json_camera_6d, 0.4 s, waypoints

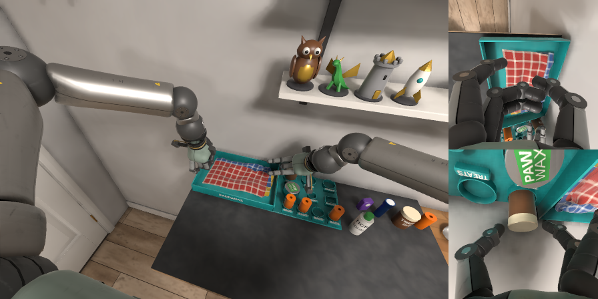R 274 67 753, -2 17 98, -100 2 -3, 59, tips 0 -39 145, 23 101 131, 0 38 146, -23 100 131. L -68 49 723, 10 48 87, 30 -85 44, 0, tips 0 22 137, 23 -32 146, 0 20 110, -23 20 110. Base. Camera 651, 0 -72 -69
{"right": {"position": [0.274, 0.067, 0.753], "rotation": [0.029, 0.985, -0.170, -0.999, 0.024, -0.029], "gripper": 0.059, "thumb": [0.000, -0.039, 0.145], "index": [0.023, 0.101, 0.131], "middle": [0.000, 0.038, 0.146], "ring": [-0.023, 0.100, 0.131]}, "left": {"position": [-0.068, 0.049, 0.723], "rotation": [-0.949, -0.215, 0.229, 0.298, -0.849, 0.437], "gripper": 0.000, "thumb": [0.000, 0.022, 0.137], "index": [0.023, -0.032, 0.146], "middle": [0.000, 0.020, 0.110], "ring": [-0.023, 0.020, 0.110]}, "base": [0.000, 0.000, 0.000]}

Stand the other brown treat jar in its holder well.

{"right": {"position": [0.294, 0.055, 0.715], "rotation": [0.082, 0.990, -0.115, -0.994, 0.073, -0.085], "gripper": 0.062, "thumb": [0.000, -0.041, 0.145], "index": [0.023, 0.103, 0.129], "middle": [0.000, 0.039, 0.146], "ring": [-0.023, 0.104, 0.128]}, "left": {"position": [-0.068, 0.049, 0.722], "rotation": [-0.949, -0.215, 0.229, 0.298, -0.849, 0.437], "gripper": 0.000, "thumb": [0.000, 0.023, 0.137], "index": [0.023, -0.033, 0.146], "middle": [0.000, 0.020, 0.110], "ring": [-0.023, 0.020, 0.111]}, "base": [0.000, 0.000, 0.000]}
